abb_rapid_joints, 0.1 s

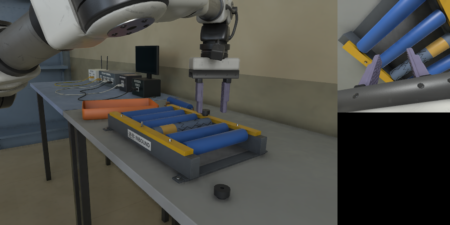R joints 64 110 -83 103 110 -93 -29, 712 -79 912, 0 -1 -100, -94 34 0, 50. Torso joints 505. Base. Camera 342 -560 1043, 45 86 -24, 89 -46 2
MoveAbsJ [63.8,109.5,-82.8,103.4,110.2,-92.8,-29.0], vmax, fine, tool0;
g_MoveTo 50.3;
Set_torso [504.6];
Set_base [0.0,0.0,0.0];

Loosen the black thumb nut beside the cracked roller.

MoveAbsJ [59.1,110.4,-84.1,101.1,110.4,-92.2,-16.9], vmax, fine, tool0;
